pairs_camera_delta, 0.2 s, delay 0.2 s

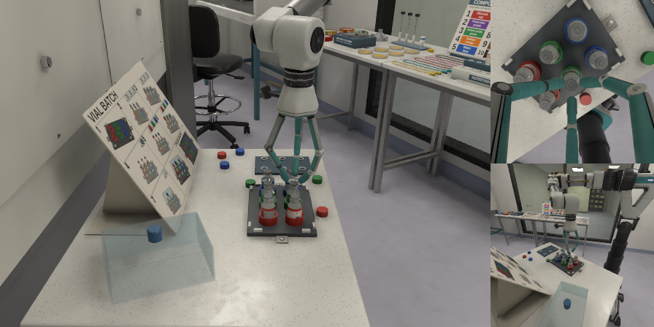R 106 25 945, 1 89 45, 95 -15 29, 24, tips 0 -18 199, 16 10 200, -16 9 200. Base. Camera 536, -1 -89 -45

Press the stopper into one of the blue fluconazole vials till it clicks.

position x=+0 y=-4 z=-3 rotation rx=+0.0 ry=+0.0 rz=-0.1 grip=-1 thumb thumb_x=+0 thumb_y=-1 thumb_z=+0 index index_x=+0 index_y=+0 index_z=-1 middle middle_x=+0 middle_y=+0 middle_z=+0 | base forward=+0 left=+0 turn_left=+0.0
